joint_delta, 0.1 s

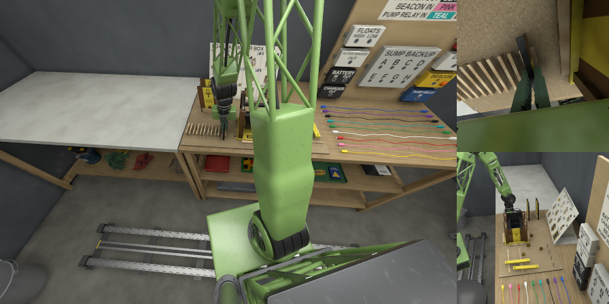R joints -6 24 137 1 19 24, 572 54 19, 0 0 -100, -32 -95 0, 8. Torso joints 546. Camera 11 176 599, 57 -15 -81, -25 -97 0

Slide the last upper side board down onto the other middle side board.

R500492497500510500492
